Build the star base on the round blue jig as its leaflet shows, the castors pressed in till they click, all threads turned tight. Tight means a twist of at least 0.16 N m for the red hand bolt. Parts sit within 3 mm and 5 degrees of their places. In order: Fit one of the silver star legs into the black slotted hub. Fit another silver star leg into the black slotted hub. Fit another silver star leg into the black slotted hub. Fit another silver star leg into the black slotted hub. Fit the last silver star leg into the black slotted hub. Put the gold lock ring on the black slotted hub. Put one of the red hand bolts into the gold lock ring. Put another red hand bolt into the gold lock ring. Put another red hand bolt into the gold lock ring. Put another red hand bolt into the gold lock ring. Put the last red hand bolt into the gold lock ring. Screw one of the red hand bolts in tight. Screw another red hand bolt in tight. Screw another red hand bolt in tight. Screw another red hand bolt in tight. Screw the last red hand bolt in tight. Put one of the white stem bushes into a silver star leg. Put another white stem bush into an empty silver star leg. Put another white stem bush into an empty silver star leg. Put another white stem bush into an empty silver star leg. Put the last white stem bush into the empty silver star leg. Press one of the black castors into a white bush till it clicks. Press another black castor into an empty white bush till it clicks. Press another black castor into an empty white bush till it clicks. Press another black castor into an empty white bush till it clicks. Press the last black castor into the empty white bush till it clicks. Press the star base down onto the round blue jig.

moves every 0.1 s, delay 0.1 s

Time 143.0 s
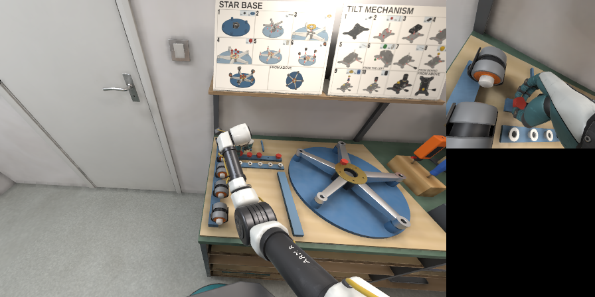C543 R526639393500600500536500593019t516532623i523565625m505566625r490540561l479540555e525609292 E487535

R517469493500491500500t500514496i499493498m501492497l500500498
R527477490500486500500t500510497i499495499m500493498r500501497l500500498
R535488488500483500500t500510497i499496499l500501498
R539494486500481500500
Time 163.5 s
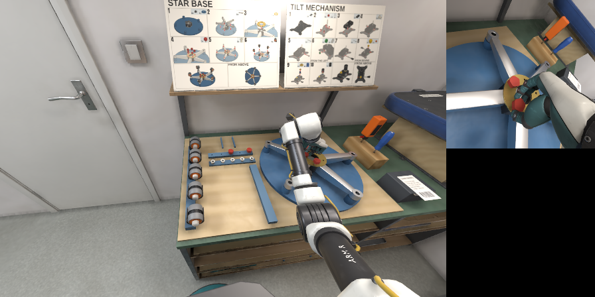C543 R599624376499600500594501534022t515526625i523563625m506563625r490543556l478542552e565607294 E487535

R500498497500545499500t500506499r500499502l501499501
R500498497500534499500t501503500i500499500m500499500r500500501
R500497498500518500500t501500500m500501500r500501499l500501499
R500498498500505500500t502498500i500502500m500503500l500501499
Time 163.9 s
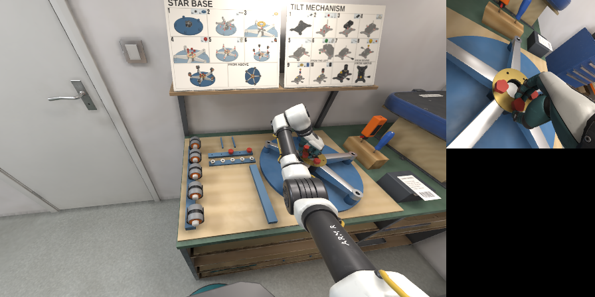C543 R599624376500600500597500475022t513526625i524563625m506563625r490542559l479541553e557593305 E487535

Rt502496500i500504500m500505500
R499498498t501496500i500505500m500505500
hold
Rt500500499m500503500
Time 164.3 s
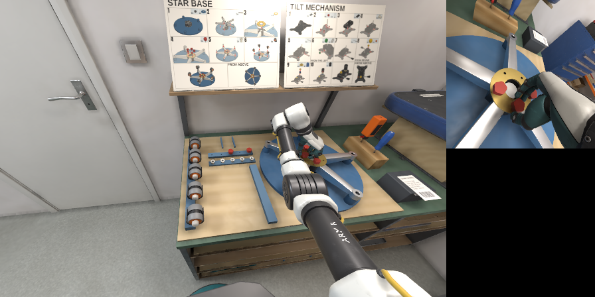C543 R599624376500600500596500470029t515522625i524567625m506566625r490543557l478542552e556592306 E487535

Rt500501500m500503501
R499492498i500503500m500505501r500498503l500498502
R498483498m500506500r500499504l500498503
R491477501500496500500i500502500m500505500r500498506l500499502
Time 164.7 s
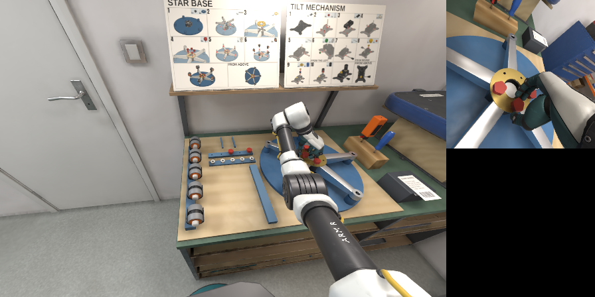C543 R599623375500600500596500471033t515522625i524570625m506571626r490542559l478540553e556592306 E487535

R479479504500488500500m500500499r500499505l501498503
R468487507500482500500m500498500r500499503l501498503
R464496507500480500500r500500502
R463503508500480500500
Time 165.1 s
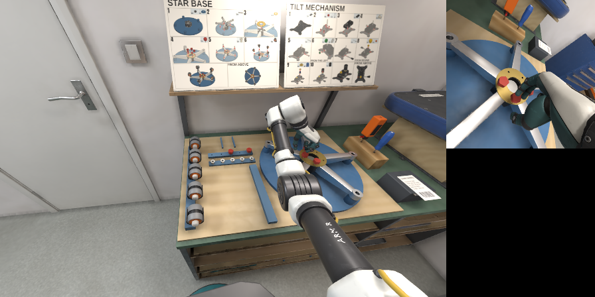C543 R590616378500600500599500488034t515522625i524571625m506572625r490540565l479538557e553593306 E487535

R464505508500480500500r500500501l500501501
R465506508500480500500
R464507508501480500500l500501501
R463508508501480500500l500500501
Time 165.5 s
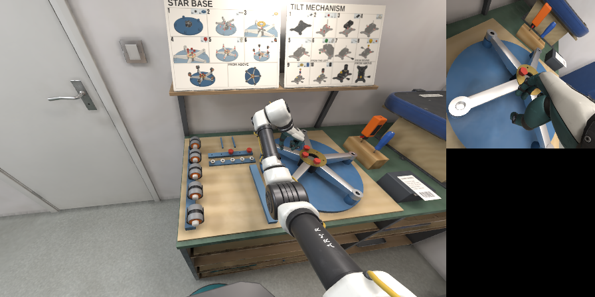C543 R575619382500600500599500517034t515522625i524571625m506571625r490540566l479539558e545599303 E487535

R463506508500480500500l500500501
R464506508500480500500
R464506508501480500500
R464507508501480500500
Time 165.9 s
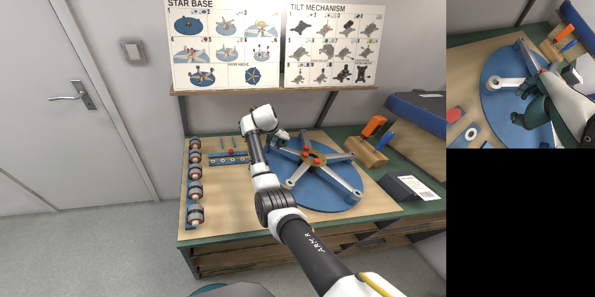C543 R561623386500600500590500544034t515522625i524571625m506571625r490540566l478539559e538603300 E487535

R464507508500480500500
R464507508500479500500
R464507508500480500500
R463507508501480501500
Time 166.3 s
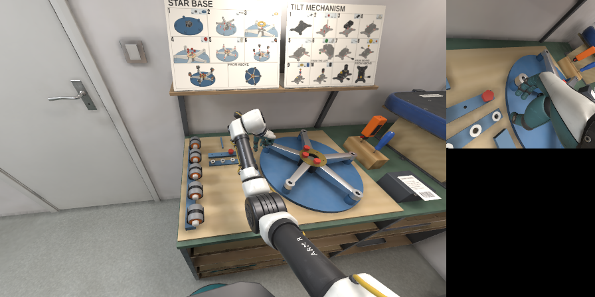C543 R546626390500600500574500568034t515522625i524571625m506571625r490540566l478539559e532605297 E487535

R463507508501480501500
R464507507500480500500
R464506508500480500500
R464506508501480500500
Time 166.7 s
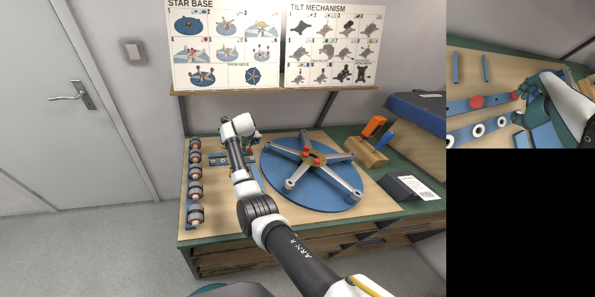C543 R531630393500600499551501586034t515522625i524571625m506571625r490540566l478539559e526605296 E487535

R464506508501480500500
R468506507500482500500
R473504506500485501500
R482503503501490501500
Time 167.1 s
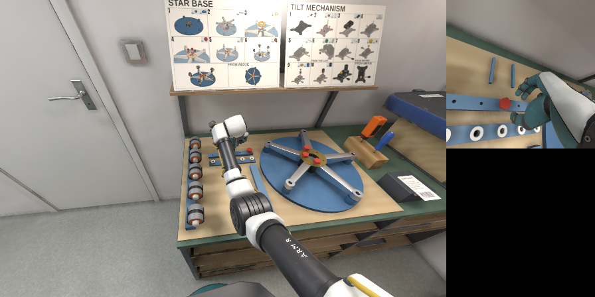C543 R518633397500600499527500596034t515522625i524571625m506571625r490540566l478539559e521603296 E487535

R491500501501495500500
hold
hold
hold
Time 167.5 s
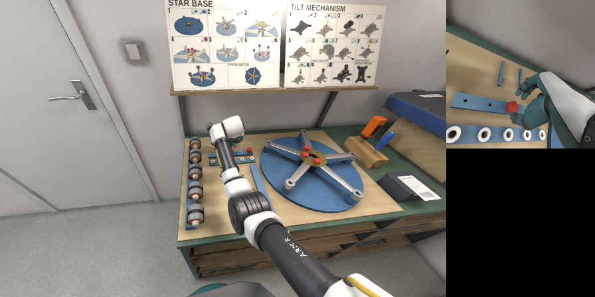C543 R515634398500600500520500598034t515522625i524571625m506571625r490540566l478539559e520602296 E487535

R500506498500499500500
R500513498
R500517498500499501500
R500515498
R500509498
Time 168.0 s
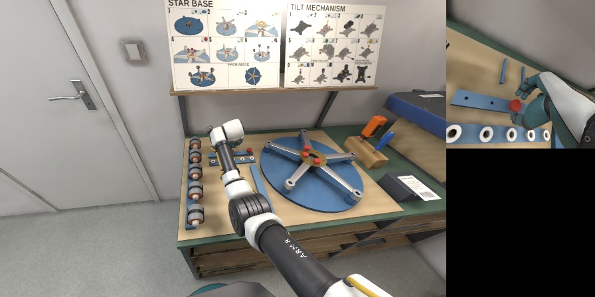C543 R515639398500600500519500598034t515522625i524571625m506571625r490540566l478539559e520604295 E487535

hold
hold
Rt500506500i500495500m500495500
hold
R499498499t500506500i500495500m500495500
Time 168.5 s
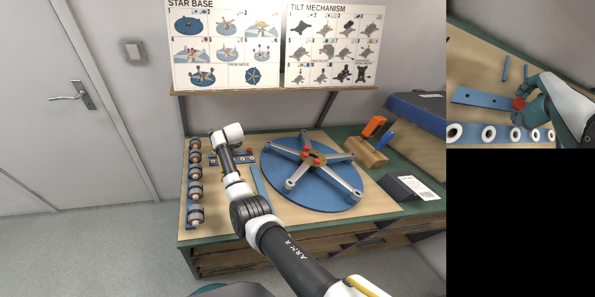C543 R515641398499600500519500598032t515524625i524570625m506570625r490540566l478539559e521605295 E487535

Rt501506498i500497499m500498499
Rt502519494i499491498m500491497r500500498l501501499
Rt503530488i498485495m499486494r500500497l501501497
R499496499t503531487i498484494m499484493r500500497
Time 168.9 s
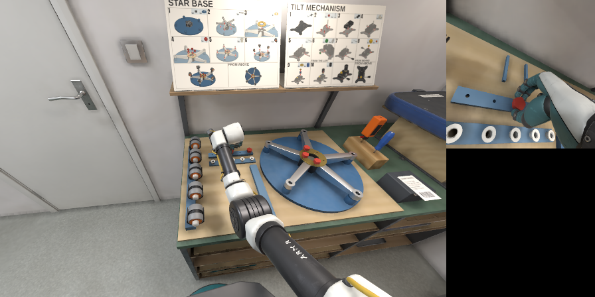C543 R515642398499600500519500598021t515530624i524566625m506566625r490540565l479539559e521605295 E487535

R500488499t503529488r500500497l501500497
R501478498t503522493i498489497m500488496r500500497
R507469497500498500500t502517495i498492498m500491497r500500497l500500498
R516465495500496499500t502515495i498493498m500492497r500500497l500500498
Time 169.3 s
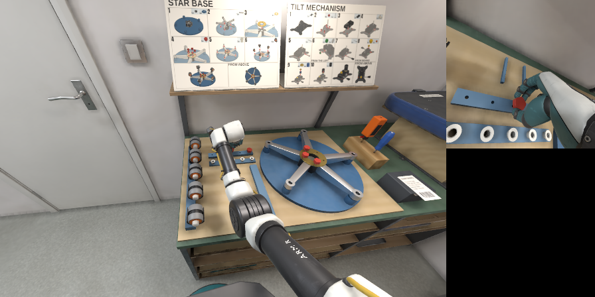C543 R515638398499600500519500598019t514531624i524564625m506565625r490540561l479539555e521604295 E487535

R532470492500492499500t502512497i499494499m500494498l500500498
R545479488500489500500t502510498i499495499m500495498r500501497l500501498
R552485486500488500500m500494498
R554486486500487500500t501510497m500495498l500501499
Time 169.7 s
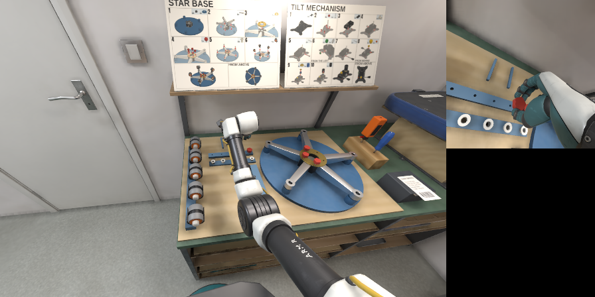C543 R527627395500600500509500600021t515530624i524565625m506566625r490540558l479540553e529606296 E487535

R553487486499487500500t501508498i499496499m500496499r499501499l500501499
R554487486499487500500i499497499
R553487485500487500500t500507498r500502499
R553486486500487500500
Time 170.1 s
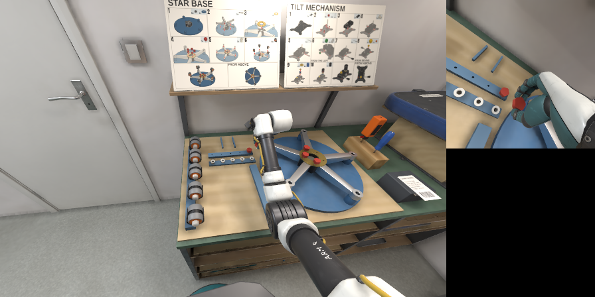C543 R549622389500600500491500600021t515529624i524565625m506566625r490542557l478541551e549609295 E487535

R553487486500487500500r500501500
R553486486500487501500t501510498i500495499m500495498
R553488485500487501500t501512497m500494498
R553487486500487500500
